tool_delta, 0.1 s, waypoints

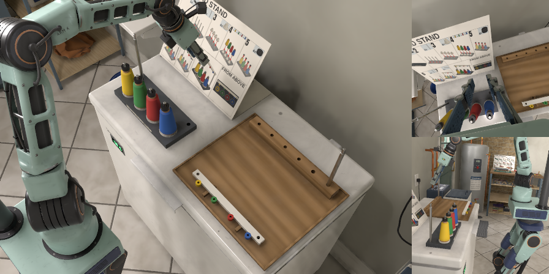R -27 914 939, 33 90 27, 63 -1 -77, 36. Base. Camera 1209, 0 82 58, 100 1 0

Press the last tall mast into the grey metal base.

R513552504500500500501 B500500500
